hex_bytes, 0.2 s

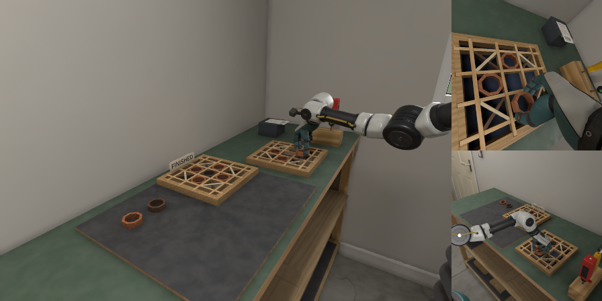R 313 415 1049, 1 99 -15, -22 15 96, 48, tips 17 15 125, 21 78 126, 4 78 125, -10 40 66, -21 39 59. Base. Camera 469, -1 36 93, 100 2 0

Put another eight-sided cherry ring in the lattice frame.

8028068448127E27E8A6C800800800800800800800800800800800800800800800800800800
